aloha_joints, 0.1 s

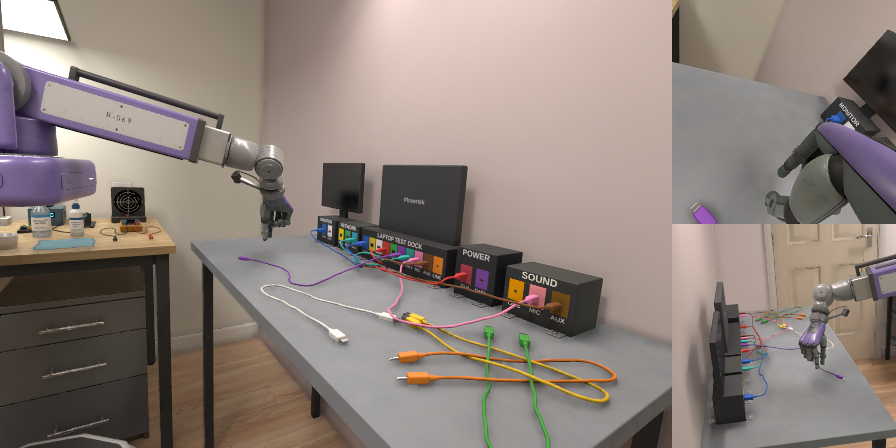R joints 2 77 37 37 -68 -70, 574 99 67, -12 5 -99, 51 86 -2, 5, tips 16 30 122, 16 65 123, 7 36 87, -9 31 78, -18 32 70. Torso joints 682. Base. Camera 405 -894 248, 35 93 -14, 94 -34 5
[0.030, 1.344, 0.037, 0.654, -1.192, -1.219, 0.05, 0.016, 0.030, 0.122, 0.016, 0.065, 0.123, 0.007, 0.036, 0.087, -0.009, 0.031, 0.078, -0.018, 0.032, 0.070, 0.682, 0.000, 0.000, 0.000]

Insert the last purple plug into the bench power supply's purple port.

[0.056, 1.334, 0.046, 0.657, -1.305, -1.407, 0.06, 0.016, 0.031, 0.122, 0.016, 0.065, 0.123, 0.006, 0.036, 0.087, -0.009, 0.031, 0.077, -0.018, 0.032, 0.071, 0.682, 0.000, 0.000, 0.000]
